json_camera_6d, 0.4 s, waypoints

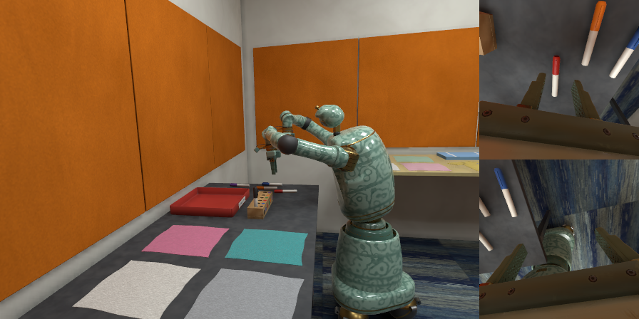R 304 -52 1998, 5 98 17, 23 -18 96, 110. L 194 67 1753, 13 98 14, 28 -17 95, 42. Base. Camera 493, -5 -98 -17
{"right": {"position": [0.304, -0.052, 1.998], "rotation": [-0.973, 0.006, 0.232, 0.227, -0.177, 0.958], "gripper": 0.110}, "left": {"position": [0.194, 0.067, 1.753], "rotation": [-0.951, 0.085, 0.296, 0.279, -0.170, 0.945], "gripper": 0.042}, "base": [0.000, 0.000, 0.000]}

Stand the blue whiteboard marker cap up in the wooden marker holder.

{"right": {"position": [0.304, -0.052, 1.998], "rotation": [-0.973, 0.006, 0.232, 0.227, -0.176, 0.958], "gripper": 0.110}, "left": {"position": [0.186, 0.091, 1.906], "rotation": [-0.858, 0.383, 0.343, 0.296, -0.177, 0.939], "gripper": 0.042}, "base": [0.000, 0.000, 0.000]}
